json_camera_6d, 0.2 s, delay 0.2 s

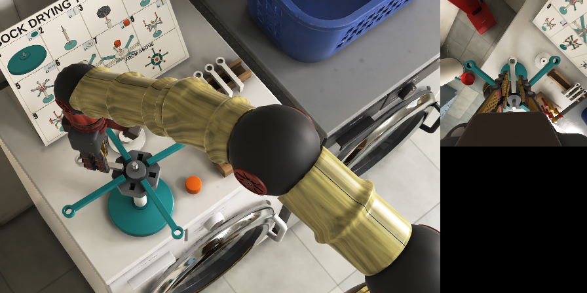R -238 21 1356, -4 41 91, 19 -89 41, 22. Base. Camera 1496, 5 -41 -91
{"arm": {"position": [-0.238, 0.021, 1.356], "rotation": [-0.981, -0.193, 0.039, 0.191, -0.891, 0.411], "gripper": 0.022}, "base": [0.000, 0.000, 0.000]}

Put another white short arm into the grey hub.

{"arm": {"position": [-0.185, -0.044, 1.370], "rotation": [-0.935, -0.338, 0.106, 0.352, -0.847, 0.398], "gripper": 0.022}, "base": [0.000, 0.000, 0.000]}
